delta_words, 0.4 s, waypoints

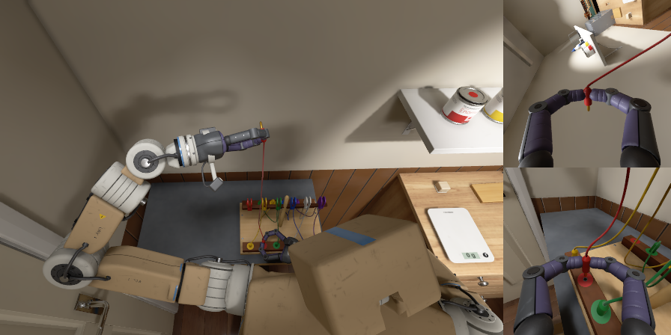R 38 931 318, -87 29 40, 41 0 91, 5, tips 0 -12 129, 0 9 129. L 34 395 354, 95 9 31, -23 86 45, 4, tips 0 11 129, 0 -9 129. Base. Camera 1012, 0 82 57, 100 0 0

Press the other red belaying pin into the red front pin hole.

R down 7 near 1 close 5t500517489i500473480 L right 0 close 4t500484490i500527478 B500500500
